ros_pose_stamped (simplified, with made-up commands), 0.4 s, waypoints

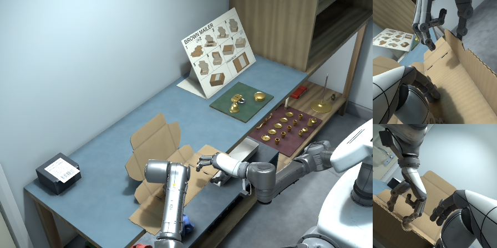R 604 -53 69, 65 11 -75, 74 12 66, 52, tips 12 12 134, 26 80 135, 7 80 135, -11 43 71. L 691 47 20, 19 2 -98, -22 98 -2, 37, tips 14 -24 134, 25 -77 135, 7 -77 135, -11 -43 71. Base. Camera -103 887 1289, 49 -59 -64, -78 -63 -2
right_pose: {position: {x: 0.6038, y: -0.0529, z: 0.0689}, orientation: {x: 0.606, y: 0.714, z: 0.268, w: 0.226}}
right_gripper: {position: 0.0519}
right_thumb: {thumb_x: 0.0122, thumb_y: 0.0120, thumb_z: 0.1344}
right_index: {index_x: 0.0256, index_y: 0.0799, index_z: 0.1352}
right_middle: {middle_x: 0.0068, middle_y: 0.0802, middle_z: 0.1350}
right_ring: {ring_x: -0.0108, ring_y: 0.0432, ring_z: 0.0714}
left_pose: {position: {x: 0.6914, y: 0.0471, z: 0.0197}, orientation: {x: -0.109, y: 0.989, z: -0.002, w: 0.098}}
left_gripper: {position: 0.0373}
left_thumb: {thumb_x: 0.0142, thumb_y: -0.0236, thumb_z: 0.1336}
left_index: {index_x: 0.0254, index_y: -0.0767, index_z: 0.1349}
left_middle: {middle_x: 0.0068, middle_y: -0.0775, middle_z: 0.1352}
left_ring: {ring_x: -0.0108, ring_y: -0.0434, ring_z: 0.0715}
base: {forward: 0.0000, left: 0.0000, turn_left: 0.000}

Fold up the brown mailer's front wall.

right_pose: {position: {x: 0.6579, y: -0.0511, z: 0.0610}, orientation: {x: 0.626, y: 0.739, z: 0.190, w: 0.161}}
right_gripper: {position: 0.0351}
right_thumb: {thumb_x: 0.0156, thumb_y: 0.0294, thumb_z: 0.1334}
right_index: {index_x: 0.0256, index_y: 0.0798, index_z: 0.1352}
right_middle: {middle_x: 0.0068, middle_y: 0.0804, middle_z: 0.1350}
right_ring: {ring_x: -0.0100, ring_y: 0.0432, ring_z: 0.0715}
left_pose: {position: {x: 0.6907, y: 0.0474, z: 0.0068}, orientation: {x: -0.107, y: 0.990, z: 0.011, w: 0.096}}
left_gripper: {position: 0.0454}
left_thumb: {thumb_x: 0.0142, thumb_y: -0.0235, thumb_z: 0.1336}
left_index: {index_x: 0.0284, index_y: -0.0938, index_z: 0.1369}
left_middle: {middle_x: 0.0068, middle_y: -0.0774, middle_z: 0.1352}
left_ring: {ring_x: -0.0108, ring_y: -0.0434, ring_z: 0.0708}
base: {forward: 0.0001, left: 0.0000, turn_left: 0.000}
